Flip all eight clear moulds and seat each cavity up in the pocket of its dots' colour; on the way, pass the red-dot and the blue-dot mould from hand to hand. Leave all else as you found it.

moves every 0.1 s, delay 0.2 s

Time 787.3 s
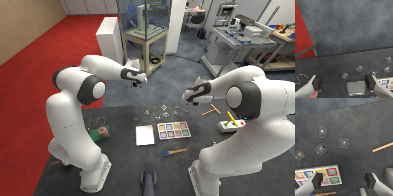C549 R595695396500600500600500495080e593569307 L474681435500600500600500494080e430581335

hold
R500502501
R500504501500502500476
R500514504500503500500
R501528509500504500500
R501542510500504500500
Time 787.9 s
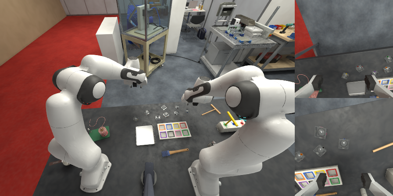C549 R595697397500600500600500493059e593569308 L474681435500600500600500494080e430581335

R501549510500504500500
R500546508500504500500
R500535504501503500500
R500519502501502500500
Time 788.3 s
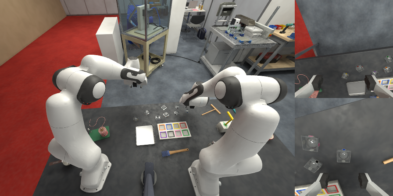C549 R595715401500600499599500487056e593577323 L474681435500600500600500494080e430581335

R500507501
hold
hold
R500501500
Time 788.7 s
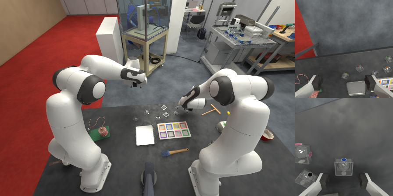C549 R595722402500600500599500484056e593582331 L474681435500600500600500494080e430581335

R500504500
R500507499
R500509499
R500510500
R500510500
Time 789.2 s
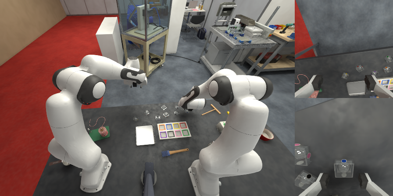C549 R595724402500600500599500484056e593583332 L474681435500600500600500494080e430581335

R500508500500500500460
R500505500501500500460
R500503500500500500460
R500501500500500500460
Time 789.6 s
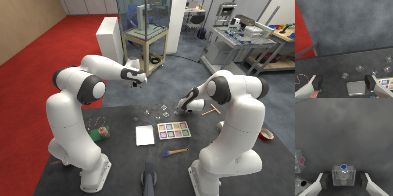C549 R595728402500600500599500484056e593586335 L474681435500600500600500494080e430581335

R500501500500500500490
R500501500500500500490
R500501500500500500490
hold
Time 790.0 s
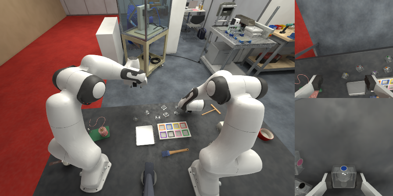C549 R595728402500600500599500484039e593586335 L474681435500600500600500494080e430581335

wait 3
R499496500499497503500 L501500500499499497500
R498490500499495507500 L502499499497498494500
R497482499500493512500 L505498496495497490500
R495477498501492515500 L510497493494497487500
R494472498503492517500 L513496490494497486500
R491471496505492517500 L516494488494496486490
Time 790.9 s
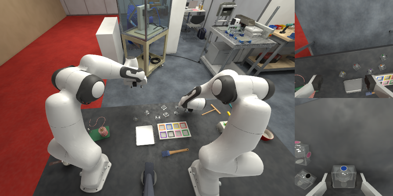C549 R594725401490600499599510491039e599584332 L475681434509600496600491497080e428581335

R490470496507492517500 L520493486494496485500
R488470495508492516500 L523492484494496485500
R487469495509493516500 L526491481495496485500
R485468494509494516500 L529490479495496485500
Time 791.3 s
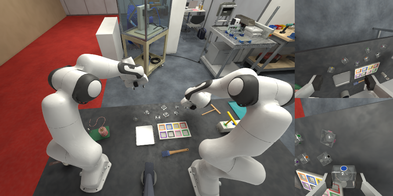C549 R591714400469595503595530503039e607578322 L481679430527596489596473503080e426579334

R484467494510494515500 L530489479495496485500
R483467494511493514500 L531489478496496485500
R482468493511493514500 L534488476496496485500
R482468492512493514500 L535488476496496486500
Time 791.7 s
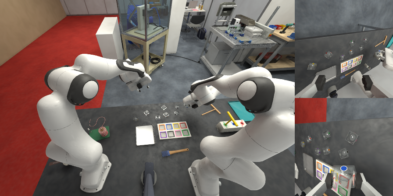C549 R584699397445583513583552521039e606572311 L494675420551584484586450513070e425577331

R481468493513493514500 L534489476496496486500
R481469493512493514500 L535488476497496485500
R481470492512493513500 L536489477497496485500
R481471492513493513500 L536489477496496485500
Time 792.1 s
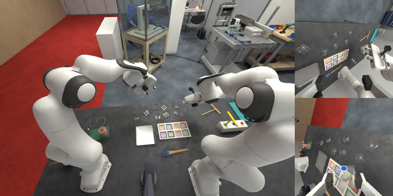C549 R576685394428567520568561540039e597567302 L509669410570570484572434522070e426575327

R480472493513493513500 L534488478496496485500
R480474494513493513500 L533489478497496485500
R481476493513493513500 L533490480497497485500
R481478493512492513500 L532490481497497485500
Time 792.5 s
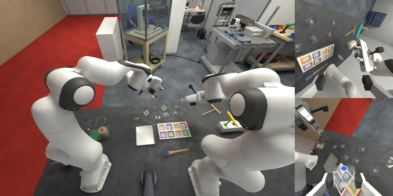C549 R568672391415548522551563558039e589566295 L525664400585551486553420530070e427574325

R481480494512492513500 L529491484496496485500
R482483496513492513500 L527492485496497485500
R483486496512491513500 L524493488496497485500
R484488497511491513500 L522494491497497485500
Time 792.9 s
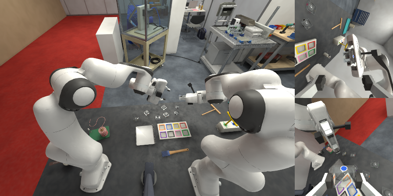C549 R559663388406528519533558575039e588566294 L539660391595530489532412536070e430575326

R487492498510492512500 L517496494497497487500
R490496498508493510500 L513498496497497489500
R494498499505496507500 L508499498498498492500
R496499500502498504500 L503500500498499496460
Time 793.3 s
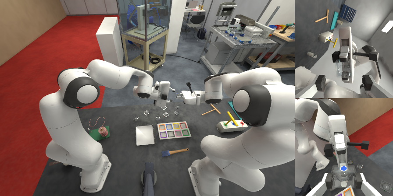C549 R552658387401507510512548587039e595567300 L549657387599508493510410541070e431578330

R498498500501499501500 L501498500499500498460
L500498500500500499460
R500499500 L500499500500500500460
L500500500500500500460
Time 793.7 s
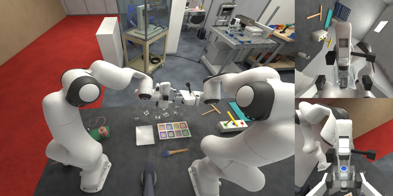C549 R550657387400500506505544590039e599568303 L551657387600500495502410544070e432579333

L500500500500500500460
hold
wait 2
R500500500500500500517
hold
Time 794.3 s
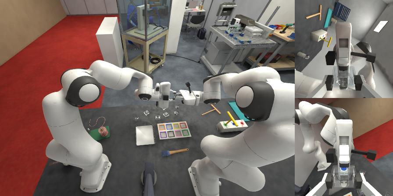C549 R550657387400500506505544590039e599568303 L551656387600500495502410544039e432579333

hold
hold
hold
hold
R501500500498500500500 L498500499500501502500
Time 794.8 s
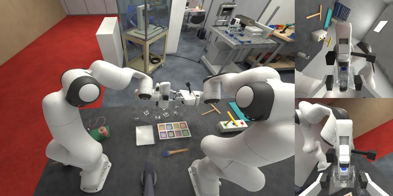C549 R550657387400500506505544590056e599568303 L551656387600500495502410544039e432579333

R503500500494500501500 L496501499501501506500
R507500500489500501500 L493504499502502510500
R510500500485500501500 L491508497503503514500
R511500500483500501500 L490512494503503517500
R511500499482500501500 L492515491503503518500
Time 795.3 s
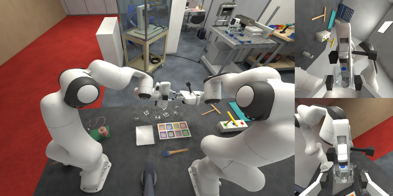C549 R552657386400500506505552585056e599568303 L549657386599508493510410542039e431578330

R511500499482500501500 L494519490503503518500
R512500499482500501500 L496523488503503518500
R513500499482500501500 L497526487503503518500
R513500499482499501500 L499528486503503517500
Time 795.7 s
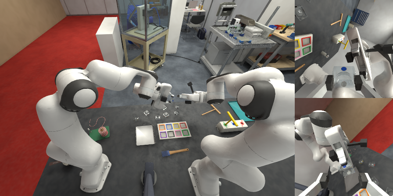C549 R557657386400500506504573568056e601568303 L545664383593534489536414537039e433575325

R512500500482499501500 L500530484503503517500
R512501500482500501500 L501532483503503518500
R512500500482500501500 L501533483503503518500
R511500499482500501500 L502535483503503517500
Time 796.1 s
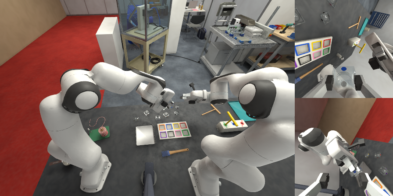C549 R562657386400500505503590544056e603568303 L545676377581558486559426532039e436576325

R511500499482500501500 L503535483503503517500
R510500500483500501500 L503535483503503517500
R510500500483500501500 L503535485504503517500
R509500499482500501500 L503535486504503517500
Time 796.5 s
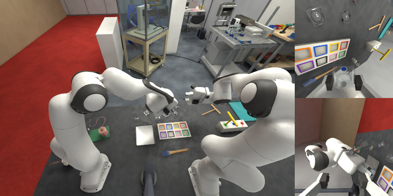C549 R568657386400500506501599517056e604569303 L545691370561577485578443526039e444580326

R508500500482500502500 L503534487504504517500
R506500500482500502500 L502533488505504517500
R505501500482500501500 L501531490505504517500
R504500500483499501500 L501529492505504517500
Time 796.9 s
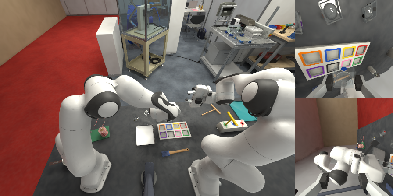C549 R571657385400500506500600492056e606569304 L546704364541590486590462520039e455585324

R502500500485499501500 L500525495505503515500
R501500500488500501500 L500518497504502511500
R500500500493500500500 L500510500503501506500
R500500500497500500500 L499504500501501503500
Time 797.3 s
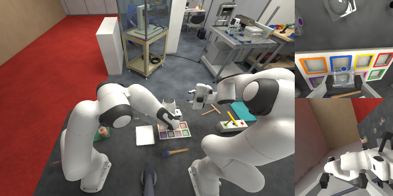C549 R573657385400500505498593462056e607569304 L547719360514599491599488512039e466592319

hold
hold
L501503499
L501506499
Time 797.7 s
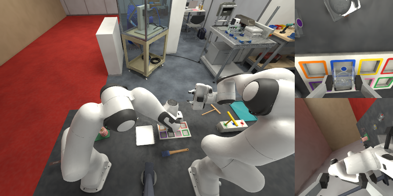C549 R573657385400500505498590456056e607569304 L547721360507600494599493510039e469594317

L500507499
L499505501
L498504501501500500500
L498503501501500501500
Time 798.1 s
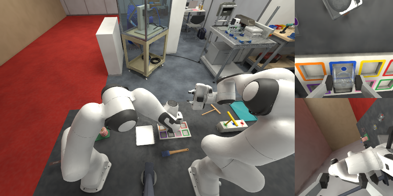C549 R573657385400500505498590456056e607569304 L547723360507600493599493510039e470595318

L500503500502501503500
L501503500504500504500
L501504499504500504500
L501503500504500504500
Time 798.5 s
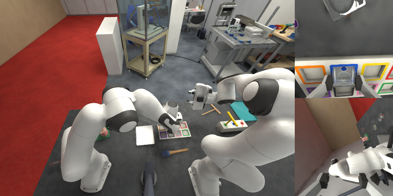C549 R573657385400500505498590456056e607569304 L546725360505600495599495509039e471596317

L500502500
hold
hold
L500500500500500500510
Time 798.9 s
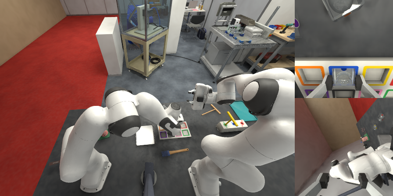C549 R573657386400500505498590456056e607569304 L547726360500600500600500509039e473597314

hold
hold
hold
L500494501500499500500
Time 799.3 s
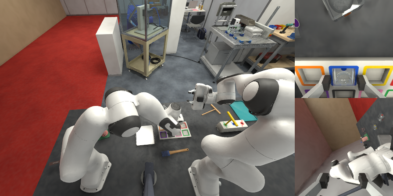C549 R573657385400500505498590456056e607569304 L547726360500600500600500509049e473597314

L499484504500496500500
L499475513500492500500
L497472526500488500500
L495478538499486500507
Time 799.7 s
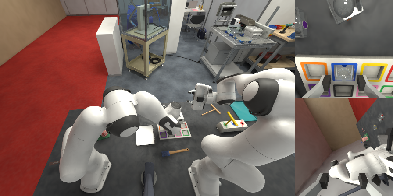C549 R573657385400500505498590456056e607569304 L546721362500600500599500514049e472595313

L495488546499486500500
L495503546500487500500
L495513542500487500500
L496519531500488500500
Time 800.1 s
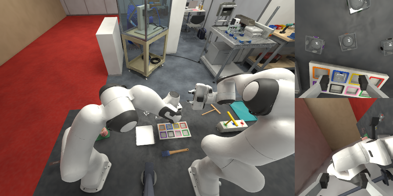C549 R573657385400500505498590456056e607569304 L545714379500600500594500534056e470594317

L498519517501490500500
L500514506501494500500
hold
L500501500
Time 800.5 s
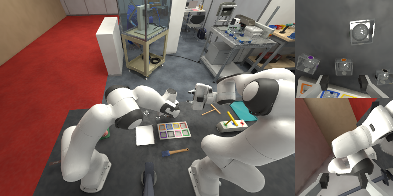C549 R573657386400500505498590456056e607569304 L543721390499600500587501549056e473602323

hold
hold
L500503499
L500507499500499500500
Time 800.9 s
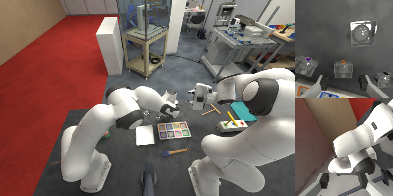C549 R573657385400500505498590456056e607569304 L543722390500600500587500550056e473603324

L499510499
L500510500
L500509500
L500509500500500499460
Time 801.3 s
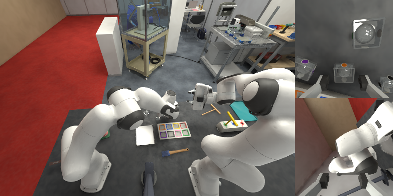C549 R573657385400500505498590456056e607569304 L543725390499600500586501551056e474605324

L500506500500500499460
L500503500500500500460
hold
hold
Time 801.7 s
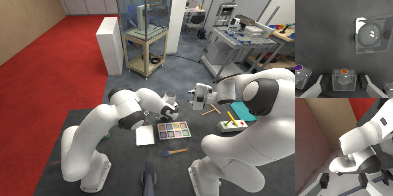C549 R573657385400500505498590456056e607569304 L543729390500600500586500551056e475607325

L500500500500500500460
hold
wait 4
L499496500498502503500
L499492500496504506500
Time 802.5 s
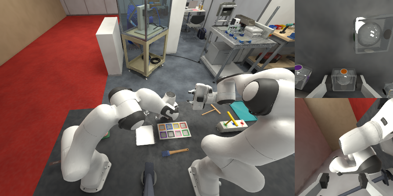C549 R573657385400500505498590456056e607569304 L543729390500600500586500551039e475607325

R499500500 L499487500493507509500
R498500500 L497484499491509511500
R497500500 L497481499490512510500
R497500500500500500514 L497481499491514506500
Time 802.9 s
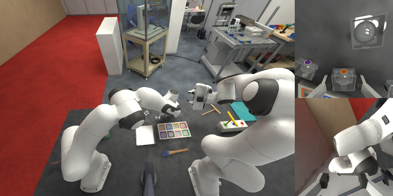C549 R573657385400500505498590456056e607569304 L542725390489599493589513543039e475608326

R496500500 L497481500494515499500
R495500500 L497479500497515493500
R494500500 L496478500500513489500
R494500500 L497479499503511486500
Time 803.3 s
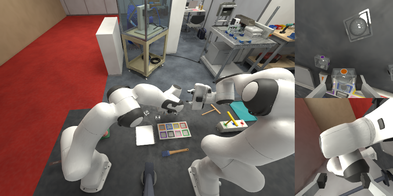C549 R571657385400500505498590456070e606569304 L541716390483597486596520520039e473607328

R493500501 L496479500505509485500
R492500501 L496478500505508485500
R492500500 L496477501506508484500
R491500500 L496477500507508484500
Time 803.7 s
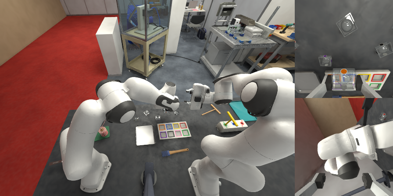C549 R569657386400500505498590456070e605569304 L539707389502600492600499504039e465595326

R491500500 L496477500507507485500
R490500500 L496477500507507485500
R490500501 L496478500507507485500
R489500501 L496478500508507485500
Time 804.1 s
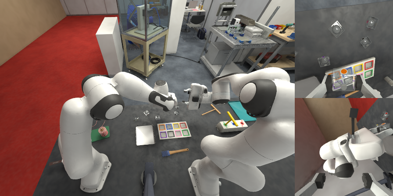C549 R565657386400500505498590456070e604569304 L538696389525597501596475491039e455585323

R490500501 L496478500508507485500e482489497
R489499501 L496478500508507485500
R489500500 L496479500509506486500
R488500500 L496480499509506486500
